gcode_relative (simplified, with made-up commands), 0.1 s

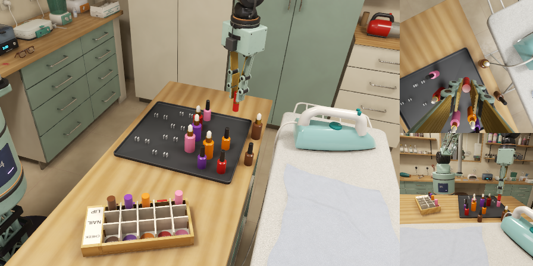R 794 442 181, 1 1 -100, 83 -55 0, 20. Camera 956 -569 729, -22 78 -58, 95 30 4

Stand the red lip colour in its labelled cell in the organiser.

G91 G1 X-4.3 Y-23.2 Z5.7 A0.0 B0.0 C0.0 S15.5
